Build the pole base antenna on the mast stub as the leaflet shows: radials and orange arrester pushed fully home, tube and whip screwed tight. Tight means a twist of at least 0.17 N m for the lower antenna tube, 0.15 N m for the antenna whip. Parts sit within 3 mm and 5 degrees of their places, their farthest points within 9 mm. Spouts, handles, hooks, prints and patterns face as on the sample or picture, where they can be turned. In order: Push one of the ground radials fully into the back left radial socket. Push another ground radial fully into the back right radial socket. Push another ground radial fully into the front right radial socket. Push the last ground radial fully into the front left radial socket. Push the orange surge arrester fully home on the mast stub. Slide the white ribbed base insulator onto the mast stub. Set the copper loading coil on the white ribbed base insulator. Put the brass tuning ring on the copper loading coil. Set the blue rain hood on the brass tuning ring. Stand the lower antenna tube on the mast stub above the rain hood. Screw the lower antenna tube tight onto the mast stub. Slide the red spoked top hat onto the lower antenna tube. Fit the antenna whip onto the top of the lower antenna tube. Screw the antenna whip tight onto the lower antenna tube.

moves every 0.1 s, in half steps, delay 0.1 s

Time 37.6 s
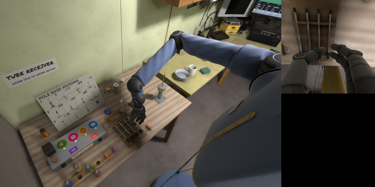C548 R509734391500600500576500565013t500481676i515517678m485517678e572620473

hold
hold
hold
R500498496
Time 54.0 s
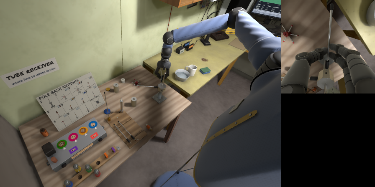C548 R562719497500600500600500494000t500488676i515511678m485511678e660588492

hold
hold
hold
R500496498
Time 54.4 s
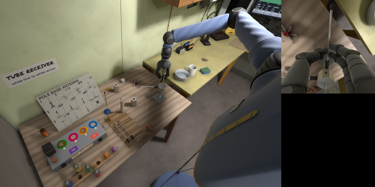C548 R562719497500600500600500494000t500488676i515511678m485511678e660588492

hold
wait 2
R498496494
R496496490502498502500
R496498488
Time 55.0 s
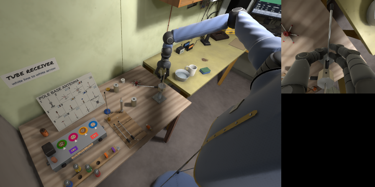C548 R562718497500600500600500494000t500488676i515511678m485511678e660588492

R500498486
R500496486
R500496486
R500496486
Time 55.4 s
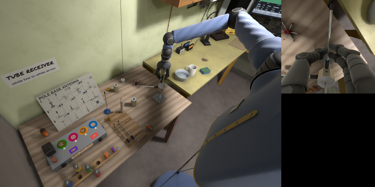C548 R561719495500600501600501495000t500488676i515511678m485511678e660588492

R500496486
hold
hold
hold
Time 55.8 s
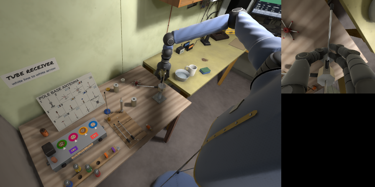C548 R561719493500600501600501495000t500488676i515511678m485511678e660588492

R498496488t500515493i500488495m500488495
R498496480t500523488i500482491m500482492
R498496480i500481491
R500496482m500481491
R500496480
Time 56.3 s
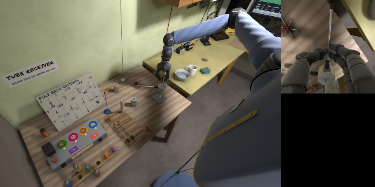C548 R561718491500600501600500495000t500489676i515510677m485510678e660588492

R498494480i500483492
R498488484
hold
Rt500520489i500486493m500484492
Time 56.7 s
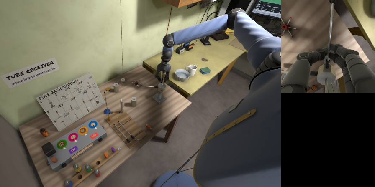C548 R561720489500600501600500495000t500493675i515506676m485506677e659589492

hold
R500486488t500521488i500484492m500483491
R500488484t500522487i500483492m500482491
R498488480t500523487
Rm500482491
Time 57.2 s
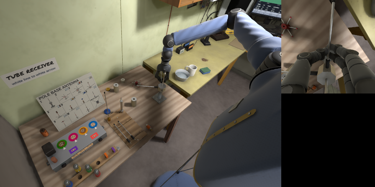C548 R561720488500600501600500495000t500493674i515505676m485505676e659589492

R500486488
hold
hold
R500488484
R500490478
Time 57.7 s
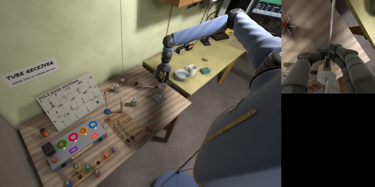C548 R561720487500600501600500495000t500494674i515505676m485505676e659589492

hold
hold
R498490476
R498492472
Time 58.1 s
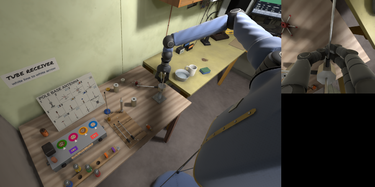C548 R561721487500600501600500495000t500494674i515504676m485505676e659589492

R498492472i500483492m500481491
Rt500522487i500484492m500480490
hold
hold
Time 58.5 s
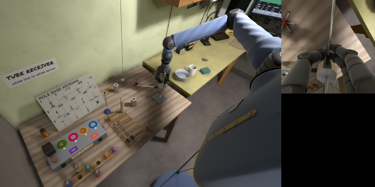C548 R560721484500600501600500495000t500495674i515503676m485506678e658590493

R500490488
R498490484
R498490484
hold
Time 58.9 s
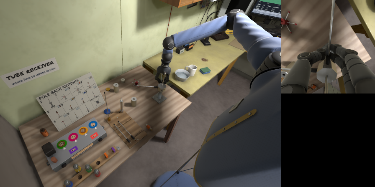C548 R560721484500600501600500495000t500495674i515503676m485505677e658590493

Rt500522487
hold
R500490486
R500492482
R498492476
hold
R500490480
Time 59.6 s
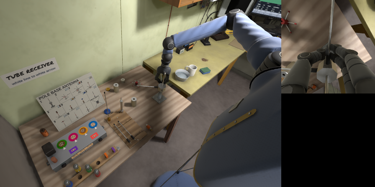C548 R560722483500600501600500494000t500495674i515503676m485505677e658590493

hold
hold
R500490484t500512494i500492496m500490495
R502490488t500501500i500499500m500499500
R502490492t500499500i500501500m500501500e498496500
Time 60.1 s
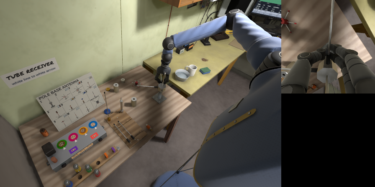C548 R560722483500600501600500494000t500494675i515504676m485506678e658590493

R502486496t500498500i500503500m500502500
R500464498t500498498i500504499m500503499
R498438500t500494499i500508500m500508499
R488406500500498500500t500495498i500507499m500505497
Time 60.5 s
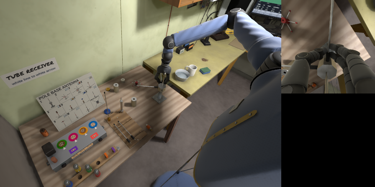C548 R560718482500600501600500495006t500485677i515512678m485515680e658589492

R474388496500496500500t500495500i500506500m500502497
R442402492500494500500t500497501i500504501m500502500
R410426487500490498500i500501501m500500501e414460509
R390458485500488498500e382446507
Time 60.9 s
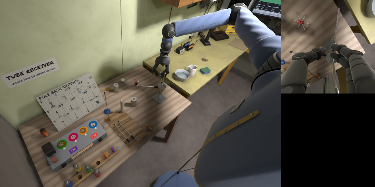C548 R551697481498600501600502498014t500481676i515517677m485518677e657582493

R378480483500486498500e372462503
R380494475500486500500e374484497
R390504463500484500500
R404514441500482502500
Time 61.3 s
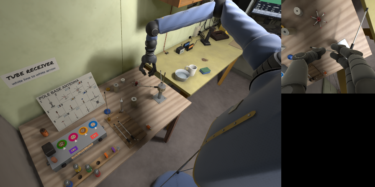C548 R525694478500600500600500509013t500481676i515517678m485517678e629574494

R419524419500480502500
R443534402500480502500e416520485
R463540390500482502500e428520485
R475544386500482502500
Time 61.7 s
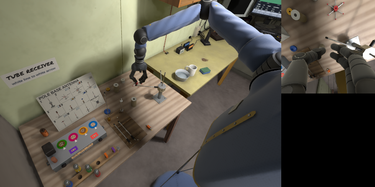C548 R511700463500600500598500522013t500481676i515517678m485517678e607576491

R479544386500480502500
R481544386500482500500
R481544384500482500500
R481544388498482502500e426532471
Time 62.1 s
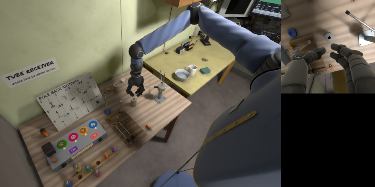C548 R505711435500600501593500537013t500481676i515517678m485517678e591583486

R481544388498480502500e426534467
R481542386500480500500
R481542386500482500500
R483546384498482500500
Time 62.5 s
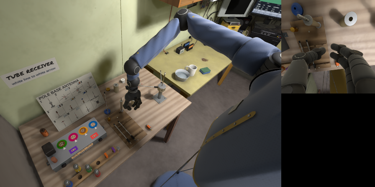C548 R500722410500600501586500550013t500481676i515517678m485517678e573590479

R483542390498482502500
R485538402500484502500e432534451
R487532414500486500500
R489522434500488500500
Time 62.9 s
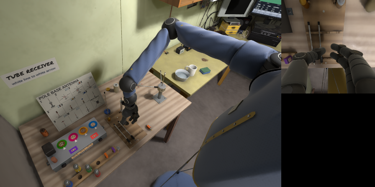C548 R497731388500600500579500561013t500481676i515517678m485517678e556599467

R492516450500492502500
R496508472
hold
hold
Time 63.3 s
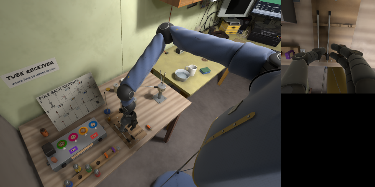C548 R495735379499600500576500565013t500481676i515517678m485517678e548603461

hold
R500498498
hold
R500500496
R500514498500498498500
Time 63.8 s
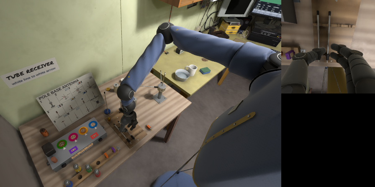C548 R495735379499600500576501565013t500481676i515517678m485517678e548603461

R500528498
R500538498
R502542498500498500500
R502536498
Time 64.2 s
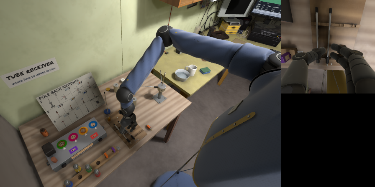C548 R495740379500600500576500566013t500481676i515517678m485517678e548607460

R502524498
hold
R500502498
hold
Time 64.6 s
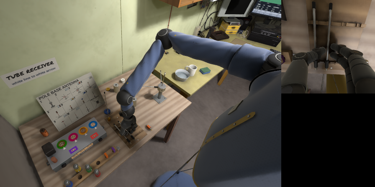C548 R495747379500600500575500566013t500481676i515517678m485517678e548611459

hold
Rt500503500i500496500m500496500
Rt500504500m500495500
Rt500504500i500495500m500495500
Rt500504500i500495500m500495500
Rt500504500i500495500m500495500
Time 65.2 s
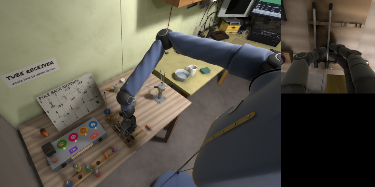C548 R495747379500600500575500566006t500485676i515513678m485513678e548611459

Rt500499500i500499500m500498500
Rt500503499i500498499m500498499
Rt500507497i500496498m500495498
Rt500510496i500493497m500493497
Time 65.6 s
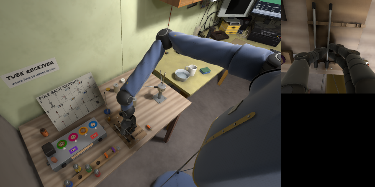C548 R495747380500600500575500566003t500486677i515511678m485511678e548611459

hold
Rt500509496i500493497m500492497
hold
hold
R508474502500504500500m500493497
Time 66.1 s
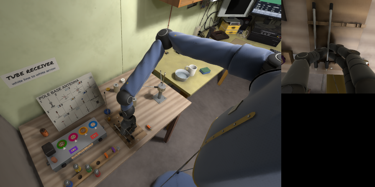C548 R495747379500600500575500566000t500487676i515510678m485510678e548611459

R520454510500512500500
R550454532500530500500
R580466553500548500500e581484563
R593472567500558500500e601486571
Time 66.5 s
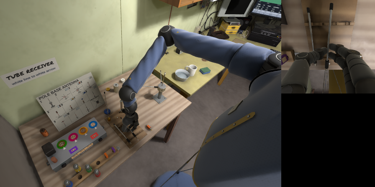C548 R500740383500600500582500557000t500487676i515510678m485510678e554608464

R595476567500560500500e609492567
R597478567500562498500e615492563
R595478567500562498500e620490557
R597478567500560498500e628488553
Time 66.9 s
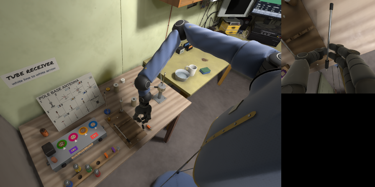C548 R521735398499600500599501515000t500487676i515510678m485510678e577605479

R599480567500560498500e638486551
R595480567500560500500e640484541
R595480567500560498500e642484533
R597478567500560498500e648482525
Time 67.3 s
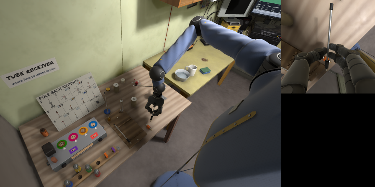C548 R542730414499600499595501469000t500487676i515510678m485510678e607602490

R597478567500560498500e652478517
R597478569500562498500e656478507
R593478571502560500500e658480497
R591478575502560500500e656482485
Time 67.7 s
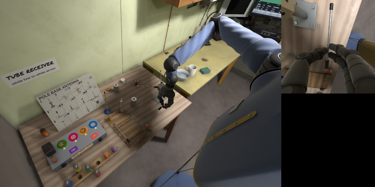C548 R564726430499600499571500429000t500487676i515510678m485510678e639597494

R589478579500562498500e656478479
R583478581500560498500e642480471
R575480583502558498500e628486467
R559480578502552500500e606484467
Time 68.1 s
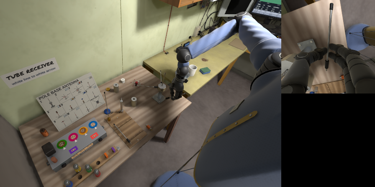C548 R583722447499600499531500405000t500487676i515510678m485510678e673592489

R541482568500546500500
R510488546500532498500
R488492526502518498500
R482494512
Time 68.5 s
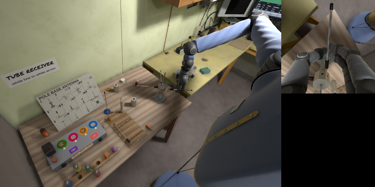C548 R592719462499600499498499400000t500487676i515510678m485510678e689590484

R494496502502502500500
hold
hold
hold
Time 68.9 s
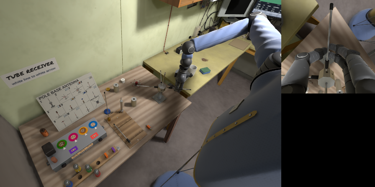C548 R590718464499600500494500400000t500487676i515510678m485510678e687590485

R498498496
R496498496
R496498496
hold
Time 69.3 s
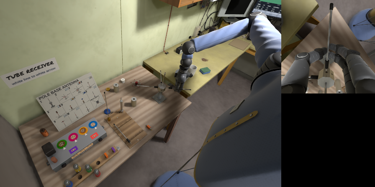C548 R590718464499600500494500400000t500487676i515510678m485510678e687590485

R500496496
hold
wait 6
R502496498
R504496498
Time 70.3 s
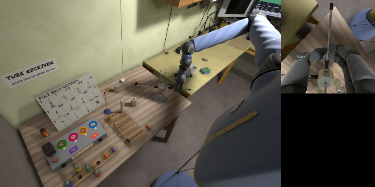C548 R590718464499600500494500400000t500487676i515510678m485510678e687590485

hold
hold
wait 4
R498498496
R496500496500498500500
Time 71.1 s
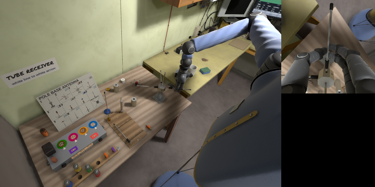C548 R590718464499600500494500400000t500487676i515510678m485510678e687590485

R492500498
R490498498
R490496498
R490496498
